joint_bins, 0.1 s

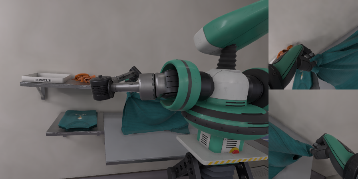R joints 70 73 -63 111 50 -56 46, 563 -305 1132, 29 0 -96, 96 0 29, 0, tips 19 47 122, 16 61 126, 3 50 124, -13 49 122, -27 51 109. L joints 66 65 -59 113 44 -62 50, 567 255 1134, 30 -1 -95, -95 1 -30, 2, tips 16 -41 123, 20 -59 126, 3 -57 126, -13 -51 122, -27 -52 109. Torso joints 356. Base. Camera -484 488 1354, 95 -23 -19, -22 -97 9

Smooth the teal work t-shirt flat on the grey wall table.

130 123 123 121 125 131 128 0 128 128 128 128 128 128 128 128 128 128 128 128 128 128 128 127 123 126 121 124 132 127 0 128 128 128 128 128 128 128 128 128 128 128 128 128 128 128 127 128 128 128
